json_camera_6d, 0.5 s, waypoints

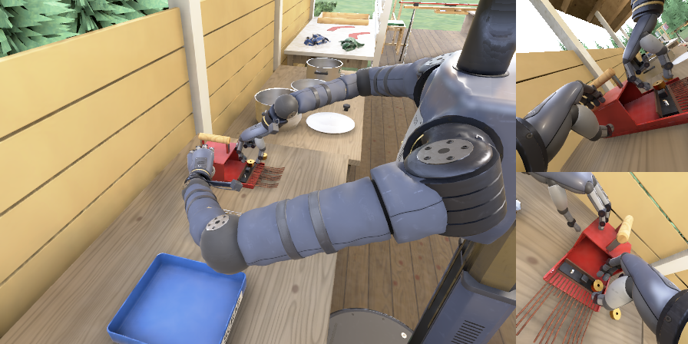R -24 -44 1076, -2 82 58, -98 -14 17, 33, tips 15 23 124, 23 71 125, 6 71 125, -10 41 65, -22 39 58. L -153 -21 1010, -5 16 99, 3 99 -15, 48, tips 15 -15 124, 21 -78 125, 4 -78 125, -12 -79 122, -28 -81 109. Base. Camera 628, 0 -82 -57
{"right": {"position": [-0.024, -0.044, 1.076], "rotation": [-0.220, 0.559, -0.799, -0.975, -0.142, 0.169], "gripper": 0.033, "thumb": [0.015, 0.023, 0.124], "index": [0.023, 0.071, 0.125], "middle": [0.006, 0.071, 0.125], "ring": [-0.010, 0.041, 0.065], "little": [-0.022, 0.039, 0.058]}, "left": {"position": [-0.153, -0.021, 1.010], "rotation": [0.998, -0.026, 0.055, 0.034, 0.987, -0.154], "gripper": 0.048, "thumb": [0.015, -0.015, 0.124], "index": [0.021, -0.078, 0.125], "middle": [0.004, -0.078, 0.125], "ring": [-0.012, -0.079, 0.122], "little": [-0.028, -0.081, 0.109]}, "base": [0.000, 0.000, 0.000]}

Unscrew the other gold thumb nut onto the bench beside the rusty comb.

{"right": {"position": [-0.026, -0.044, 1.079], "rotation": [-0.938, 0.204, -0.279, -0.345, -0.557, 0.756], "gripper": 0.032, "thumb": [0.015, 0.023, 0.124], "index": [0.024, 0.070, 0.125], "middle": [0.006, 0.071, 0.125], "ring": [-0.010, 0.040, 0.065], "little": [-0.021, 0.039, 0.060]}, "left": {"position": [-0.153, -0.007, 1.018], "rotation": [0.998, -0.038, 0.049, 0.047, 0.980, -0.195], "gripper": 0.033, "thumb": [0.015, -0.015, 0.124], "index": [0.020, -0.076, 0.125], "middle": [0.005, -0.058, 0.121], "ring": [-0.012, -0.079, 0.122], "little": [-0.028, -0.081, 0.109]}, "base": [0.000, 0.000, 0.000]}
